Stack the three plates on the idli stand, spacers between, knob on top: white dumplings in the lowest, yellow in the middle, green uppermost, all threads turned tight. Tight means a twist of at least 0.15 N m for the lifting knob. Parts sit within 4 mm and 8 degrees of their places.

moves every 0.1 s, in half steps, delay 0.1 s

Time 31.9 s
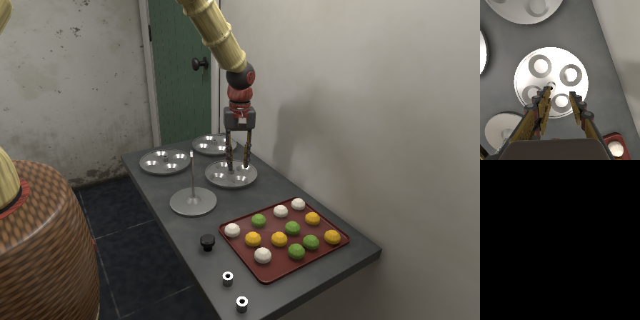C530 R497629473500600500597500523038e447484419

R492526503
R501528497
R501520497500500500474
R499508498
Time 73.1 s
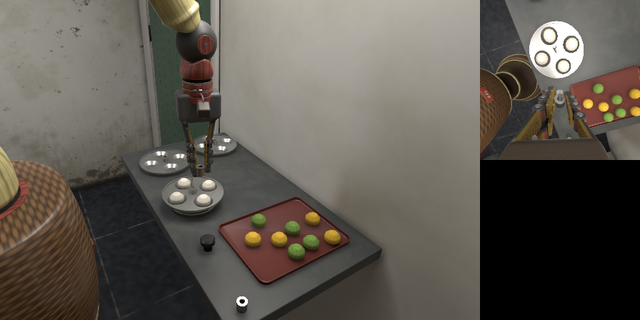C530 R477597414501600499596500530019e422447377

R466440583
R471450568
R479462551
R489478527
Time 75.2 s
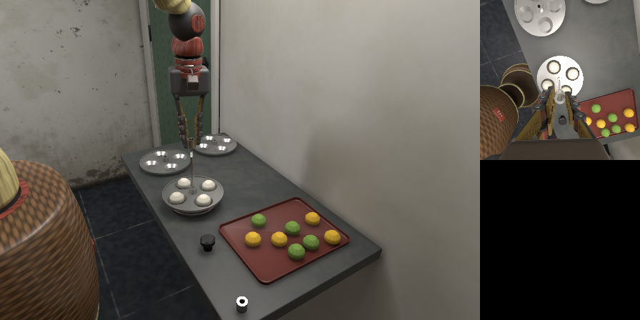C530 R469594435499600500595501530019e418447385

R498514497
R501520497
R501540497
R499564498
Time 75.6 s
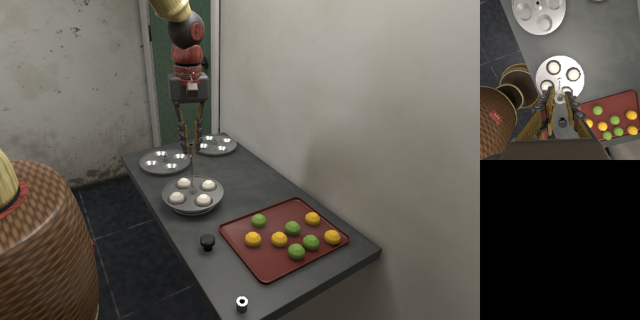C530 R469597435500600500595500530019e420448386

R500584500
R500592500
R498588501
R498574501
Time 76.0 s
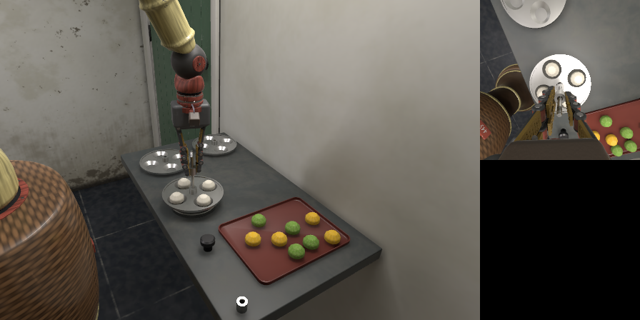C530 R469616435499600499596501530019e428457394

R498544501
R498518501502500499515
R498500501
R498498501
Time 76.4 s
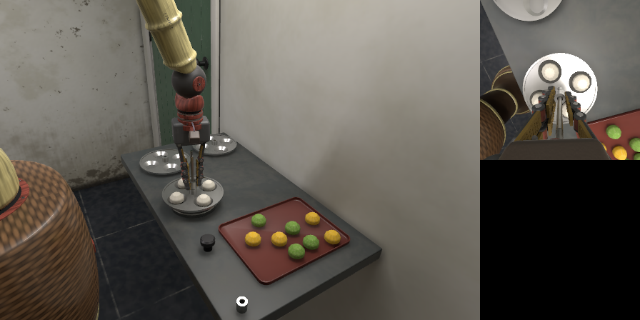C530 R469625435500600500596500530019e433463399

hold
hold
hold
hold
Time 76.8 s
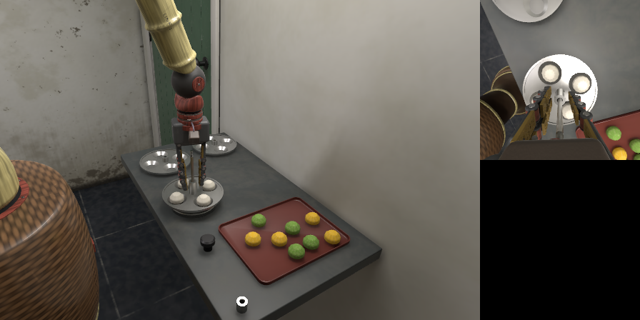C530 R469625436500600500596500530035e433464399

hold
hold
R501494497500486500496
R499492496500470500500
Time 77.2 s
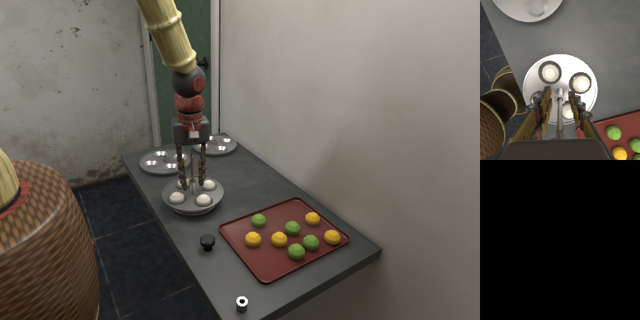C530 R469625435500600500594500533034e433463399

R499494496500464500500
R499496496500464500500
R501498497500464500500
R499498498500466500500
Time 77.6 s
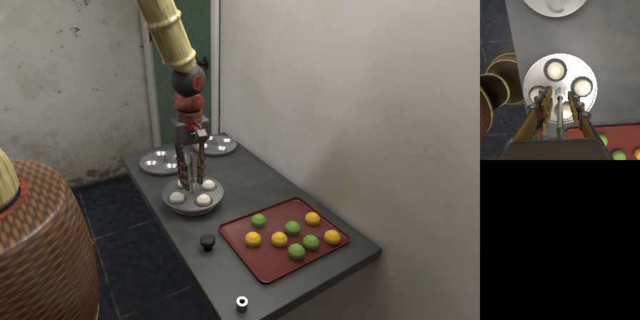C530 R469624435500600500583500556031e432463399

R499508498500478500500
R501518497
R501520497
R502514499
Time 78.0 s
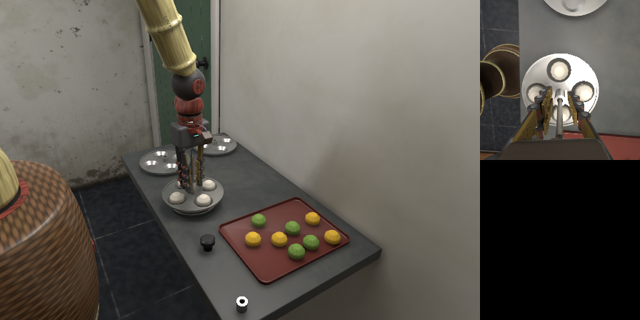C530 R469627435500600499577501564030e433465400

R499506498
hold
hold
R501496497503500501488
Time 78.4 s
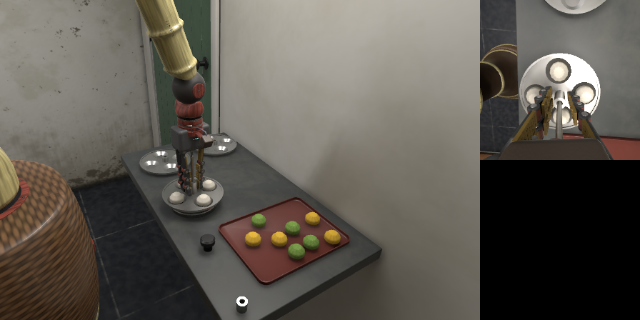C530 R469629435500600499577500564030e434466401

hold
R501498497500500500500
hold
hold
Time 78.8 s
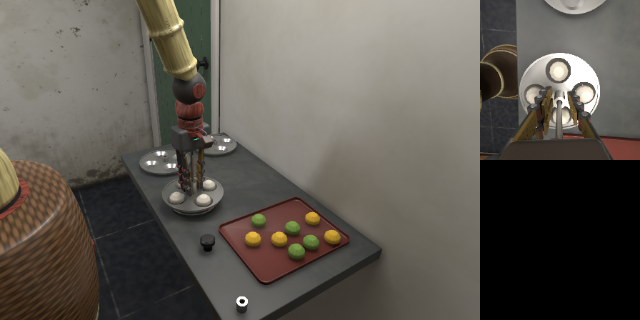C530 R469629435500600500577500564028e434466401

hold
hold
R501496497500500500496
hold
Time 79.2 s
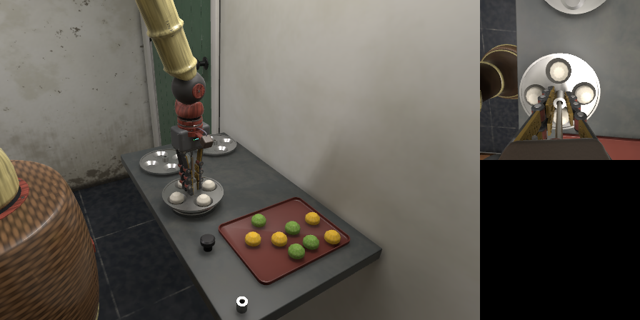C530 R469629435500600500577500564021e434466401

hold
R499496498500502500500
R499494498500512500500
R501494497500520500500
R501494497502516499500
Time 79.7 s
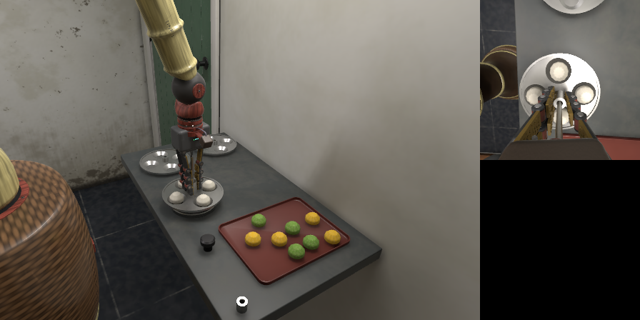C530 R469629435500600499580500560020e434466401

R501496497502506499510
hold
hold
R499496498
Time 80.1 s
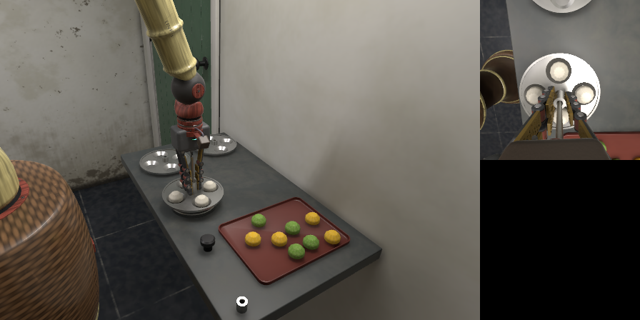C530 R469629435500600500583500556020e434466401

hold
hold
R501494497
R501480497
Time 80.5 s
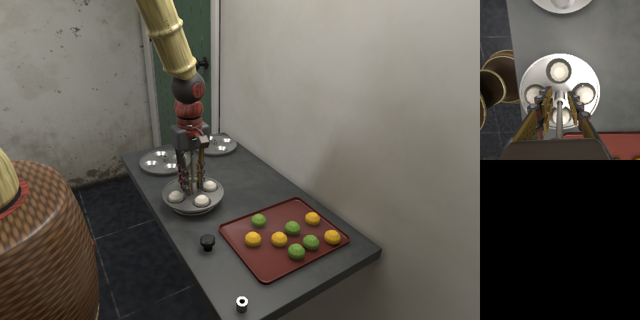C530 R469629435500600500583500556031e434466401

R499468496
R498472497
hold
hold
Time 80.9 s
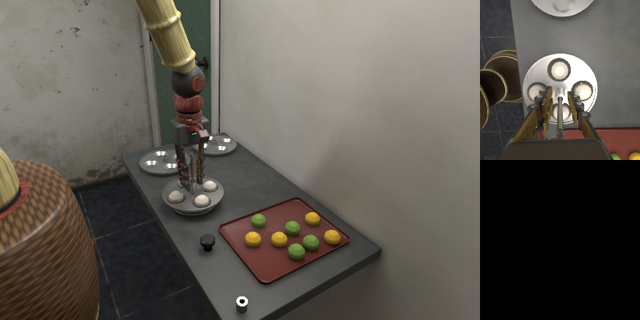C530 R469624435500600500583500556031e432463399

hold
hold
R494478506
R485462520500498500508
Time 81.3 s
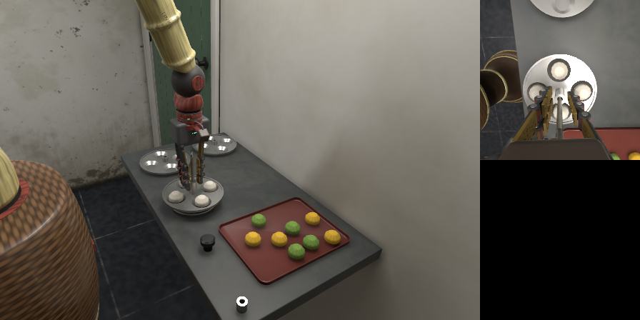C530 R469624435500600500583500556031e432463399

R466466547500484500500
R450486569500470500500
R444504586500462500500
R446512592501462502500
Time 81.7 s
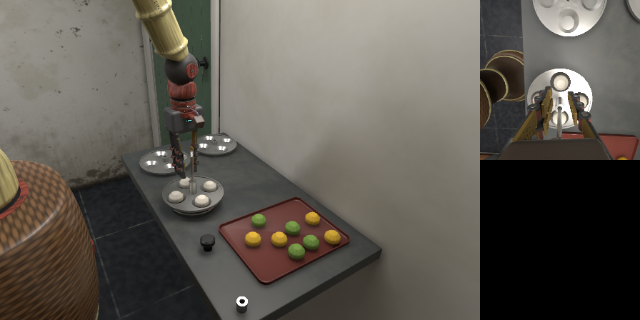C530 R463619444500600500576500564033e426461401

R448518591501462502500
R449518589501462502500
R448520591501460502500
R448522591503460501500
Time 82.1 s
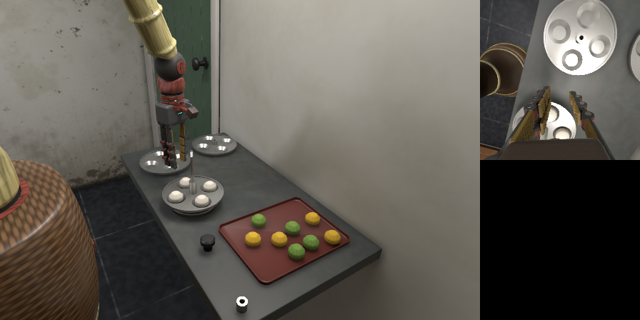C530 R451623466500600499553501585039e420468417

R450522587503462501500
R454520582503462501500
R461516567501462502500
R472512548501464502500
